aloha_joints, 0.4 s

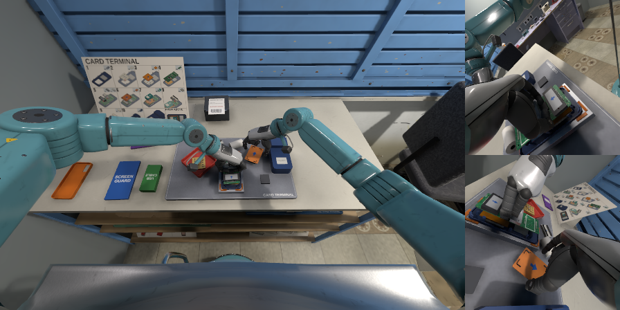R joints 47 21 -46 74 64 -63 -37, 531 -90 57, 0 1 -100, 41 91 2, 44, tips 15 6 124, 15 87 125, 7 43 74. L joints 79 24 -106 86 100 -33 -37, 433 4 59, 0 -2 -100, -2 100 -2, 6, tips 18 -31 107, 18 -60 108, 7 -44 63. Torso joints 373. Base. Head 0 54. Camera 120 0 599, 58 0 -81, 0 -100 0
[1.379, 0.411, -1.859, 1.505, 1.750, -0.579, -0.654, 0.06, 0.018, -0.031, 0.107, 0.018, -0.060, 0.108, 0.007, -0.044, 0.063, 0.813, 0.370, -0.798, 1.292, 1.117, -1.098, -0.654, 0.46, 0.015, 0.006, 0.124, 0.015, 0.087, 0.125, 0.007, 0.043, 0.074, 0.373, 0.000, 0.000, 0.000, 0.001, 0.949]

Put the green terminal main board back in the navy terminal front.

[1.376, 0.386, -1.854, 1.468, 1.771, -0.627, -0.696, 0.00, 0.018, -0.035, 0.104, 0.019, -0.053, 0.105, 0.007, -0.044, 0.063, 0.813, 0.370, -0.798, 1.292, 1.117, -1.098, -0.653, 0.46, 0.015, 0.006, 0.124, 0.015, 0.087, 0.125, 0.006, 0.043, 0.073, 0.373, 0.000, 0.000, 0.000, 0.001, 0.949]
